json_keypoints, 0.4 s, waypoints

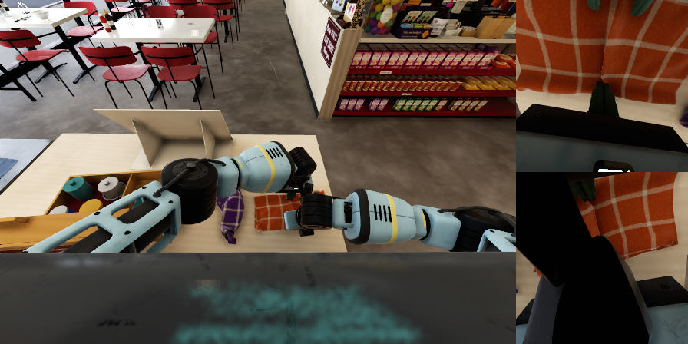R 361 -130 26, 27 3 -96, 10 -100 0, 31. L 472 -120 14, 7 0 -100, 1 100 0, 2. Base. Head 0 52. Camera 106 0 623, 62 0 -78, 0 -100 0
{"right": {"points": [327.9, -133.3, 141.1, 358.2, -104.7, 25.7, 363.1, -155.4, 25.7]}, "left": {"points": [463.1, -119.9, 133.8, 472.2, -109.3, 14.1, 472.0, -130.9, 14.1]}, "base": [0.0, 0.0, 0.000], "head": [-0.002, 0.899]}

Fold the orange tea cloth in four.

{"right": {"points": [329.4, -135.6, 129.4, 359.3, -106.7, 14.0, 364.7, -157.4, 13.9]}, "left": {"points": [463.1, -119.6, 131.8, 472.1, -109.8, 12.1, 471.9, -130.0, 12.1]}, "base": [0.0, 0.2, 0.000], "head": [-0.004, 0.899]}
